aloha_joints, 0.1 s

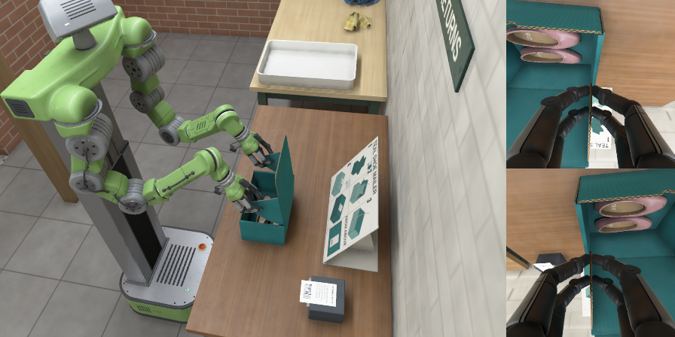R joints -17 -21 49 96 134 108 71, 539 -108 197, 58 -2 -81, 4 100 0, 0, tips 18 -6 146, 18 7 146, -18 7 146, -18 -6 146. L joints -15 -13 34 106 132 114 67, 538 120 197, 58 3 -81, -5 100 0, 0, tips 18 6 146, 18 -6 146, -18 -7 146, -18 6 146. Torso joints 768. Base. Camera 779 -924 1305, -19 66 -73, 97 22 -6
[-0.265, -0.227, 0.593, 1.854, 2.311, 1.982, 1.170, 0.00, 0.018, 0.006, 0.146, 0.018, -0.006, 0.146, -0.018, -0.007, 0.146, -0.018, 0.006, 0.146, -0.297, -0.368, 0.849, 1.669, 2.346, 1.883, 1.248, 0.00, 0.018, -0.006, 0.146, 0.018, 0.007, 0.146, -0.018, 0.007, 0.146, -0.018, -0.006, 0.146, 0.768, 0.000, 0.000, 0.000]

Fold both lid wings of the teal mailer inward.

[-0.337, -0.319, 0.451, 1.980, 2.355, 1.653, 1.468, 0.00, 0.018, -0.016, 0.132, 0.018, 0.025, 0.124, -0.018, 0.025, 0.125, -0.018, -0.027, 0.124, -0.371, -0.453, 0.706, 1.805, 2.360, 1.594, 1.522, 0.00, 0.018, 0.017, 0.132, 0.018, -0.025, 0.125, -0.018, -0.025, 0.125, -0.018, 0.025, 0.125, 0.768, 0.000, 0.000, 0.000]
